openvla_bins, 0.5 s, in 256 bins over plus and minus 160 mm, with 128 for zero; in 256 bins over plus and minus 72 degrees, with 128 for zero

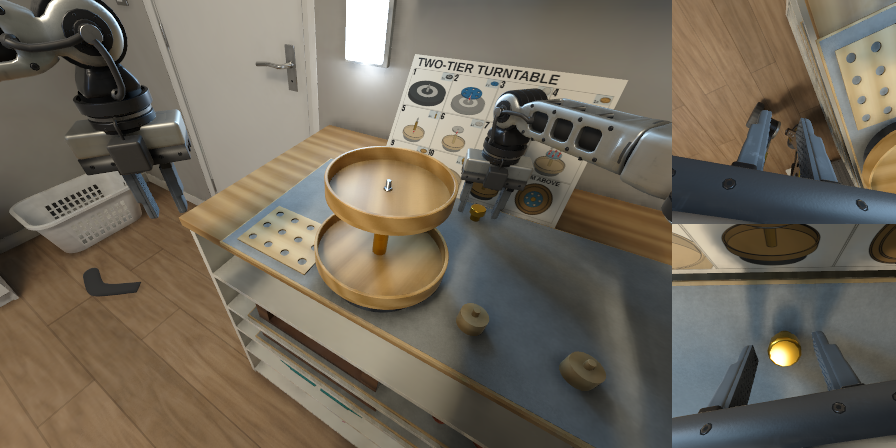R 304 -33 617, 0 75 66, 94 23 -26, 56. L -240 -27 409, 0 75 66, 94 -23 26, 27. Base. Camera 421, 0 -75 -66

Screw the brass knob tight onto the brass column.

129 131 131 128 128 128 53 128 128 128 128 128 128 62 128 128 128
